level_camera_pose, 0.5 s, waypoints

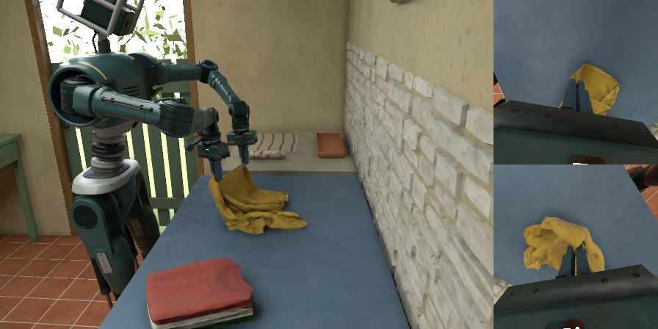R -120 494 1336, 10 100 1, -73 6 68, 5. L -29 522 1578, 8 100 -3, 96 -8 -28, 4. Base. Camera 1449, -1 32 95, 100 4 0
R470624584510600501427506568005 L493631644508600497596492472004 B500500500

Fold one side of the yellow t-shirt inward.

R454638587500600500423500563003 L479644648507600498596493472006
